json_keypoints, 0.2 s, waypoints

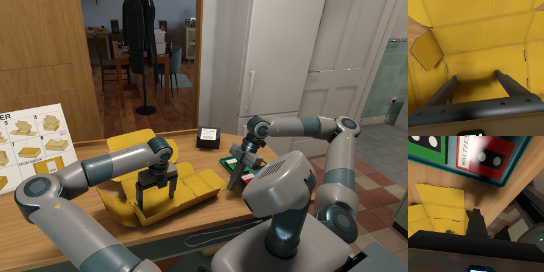R 442 -179 954, -2 39 -92, -100 -5 0, 0. L 546 92 917, 18 1 -98, 5 -100 0, 116. Base. Camera -177 358 1631, 73 -47 -49, -52 -85 5
{"right": {"points": [443.9, -226.3, 1064.4, 451.8, -178.6, 954.1, 431.9, -179.6, 954.1]}, "left": {"points": [524.3, 91.0, 1034.5, 549.6, 24.0, 916.6, 543.0, 160.0, 916.5]}, "base": [0.0, 0.0, 0.000]}

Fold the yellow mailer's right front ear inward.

{"right": {"points": [445.1, -205.1, 1049.0, 452.9, -148.5, 942.9, 432.4, -149.5, 942.9]}, "left": {"points": [524.7, 91.4, 1020.2, 549.0, 24.4, 902.1, 542.4, 160.6, 902.2]}, "base": [-0.2, -0.1, 0.000]}
